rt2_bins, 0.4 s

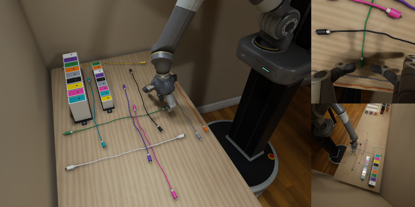R 500 -135 33, -7 0 -100, -5 -100 0, 36, tips 0 -31 158, 30 119 162, 0 28 160, -30 124 157. Base. Camera 929 532 813, -35 -62 -70, -87 50 0

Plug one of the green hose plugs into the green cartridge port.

0 127 129 121 128 128 129 211 128 132 128 128 128 127 128 124 128 128 128 128 128 128 128
